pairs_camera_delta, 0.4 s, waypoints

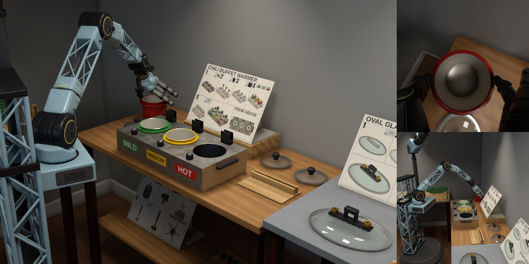R -240 -185 2893, 22 59 77, 91 16 -38, 135, tips 0 -79 175, 30 125 157, 0 79 178, -30 124 157. Base. Camera 1066, 0 -92 -39

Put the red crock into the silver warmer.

position x=+0 y=+0 z=+0 rotation rx=-0.1 ry=+0.0 rz=-0.1 grip=-20 thumb thumb_x=+0 thumb_y=+40 thumb_z=+3 index index_x=+0 index_y=-12 index_z=+10 middle middle_x=+0 middle_y=-60 middle_z=-2 ring ring_x=+0 ring_y=-11 ring_z=+9 | base forward=+0 left=+0 turn_left=+0.0
